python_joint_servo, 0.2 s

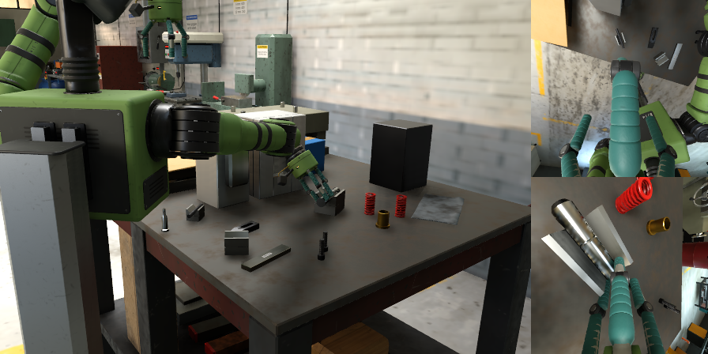R joints 77 30 -84 40 -131 101 -154, 565 -462 1070, -22 -60 -77, -22 -74 64, 38. L joints 148 -8 -118 46 154 -109 50, 412 -42 1480, 0 0 -100, 0 -100 0, 102. Torso joints 893. Camera -786 -473 1515, 95 14 -28, 14 -99 1
right.servo_j([1.347, 0.529, -1.471, 0.695, -2.289, 1.762, -2.682])
right.gripper.move(0.038)
left.servo_j([2.583, -0.141, -2.066, 0.804, 2.693, -1.902, 0.874])
left.gripper.move(0.102)
torso.move(0.893)

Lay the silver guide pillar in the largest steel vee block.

right.servo_j([1.348, 0.521, -1.470, 0.678, -2.289, 1.761, -2.683])
right.gripper.move(0.048)
left.servo_j([2.585, -0.138, -2.065, 0.811, 2.694, -1.899, 0.876])
